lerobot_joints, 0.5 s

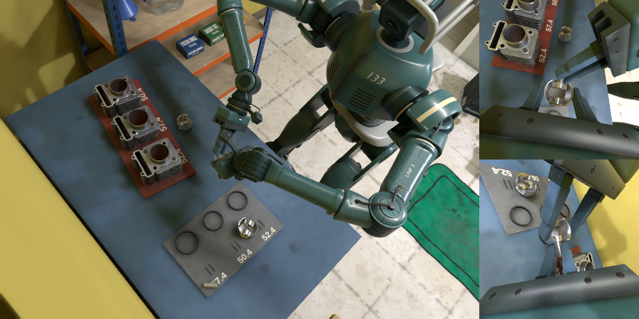R joints 107 36 -119 118 -142 40 13, 513 -42 943, 64 43 -63, 71 -1 71, 11. L joints 91 27 -92 83 -67 60 -40, 519 -5 952, 0 -58 -82, -100 0 0, 51. Torso joints 349. Base. Camera 834 380 1866, -34 -35 -87, -85 51 13
{"right_j1.pos": 106.7, "right_j2.pos": 36.4, "right_j3.pos": -119.0, "right_j4.pos": 118.3, "right_j5.pos": -142.1, "right_j6.pos": 40.4, "right_j7.pos": 12.7, "right_grip.pos": 10, "left_j1.pos": 91.2, "left_j2.pos": 27.1, "left_j3.pos": -92.3, "left_j4.pos": 83.1, "left_j5.pos": -66.8, "left_j6.pos": 60.0, "left_j7.pos": -40.3, "left_grip.pos": 46, "t1.pos": 349.2, "forward.pos": 0.0, "left.pos": 0.0, "turn_left.pos": 0.0}

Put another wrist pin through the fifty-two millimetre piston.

{"right_j1.pos": 106.7, "right_j2.pos": 36.2, "right_j3.pos": -118.9, "right_j4.pos": 118.3, "right_j5.pos": -142.0, "right_j6.pos": 40.6, "right_j7.pos": 12.8, "right_grip.pos": 20, "left_j1.pos": 91.2, "left_j2.pos": 27.1, "left_j3.pos": -92.2, "left_j4.pos": 83.1, "left_j5.pos": -66.8, "left_j6.pos": 60.0, "left_j7.pos": -40.3, "left_grip.pos": 38, "t1.pos": 349.1, "forward.pos": 0.0, "left.pos": 0.0, "turn_left.pos": 0.0}
